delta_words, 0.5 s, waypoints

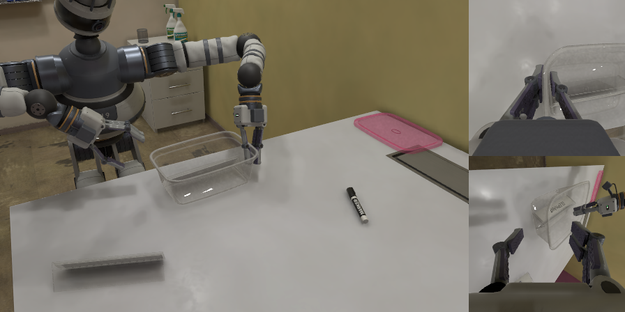R -273 493 866, 75 64 17, 60 -77 23, 84. L 45 558 934, 2 90 -44, -88 -19 -43, 11. Camera 625, 0 51 86, 100 0 0

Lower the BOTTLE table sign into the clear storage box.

R left 21 up 11 near 64 tipaway 11 cw 17 tipleft 5 open 1 L right 1 up 1 away 1 tipaway 1 tipright 1 open 35
